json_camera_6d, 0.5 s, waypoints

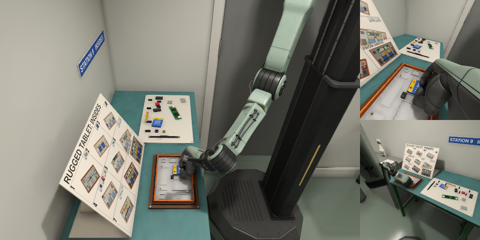R 5 200 981, -46 71 54, -1 -61 79, 0, tips 24 43 125, 25 71 127, 8 53 85, -13 49 76. Camera 761, 3 -79 -61
{"arm": {"position": [0.005, 0.200, 0.981], "rotation": [-0.890, -0.355, -0.286, -0.010, -0.612, 0.791], "gripper": 0.000, "thumb": [0.024, 0.043, 0.125], "index": [0.025, 0.071, 0.127], "middle": [0.008, 0.053, 0.085], "ring": [-0.013, 0.049, 0.076]}}

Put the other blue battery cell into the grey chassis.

{"arm": {"position": [0.003, 0.176, 0.971], "rotation": [-0.891, -0.329, -0.312, -0.051, -0.613, 0.789], "gripper": 0.011, "thumb": [0.022, 0.036, 0.129], "index": [0.024, 0.078, 0.131], "middle": [0.008, 0.053, 0.089], "ring": [-0.013, 0.049, 0.080]}}
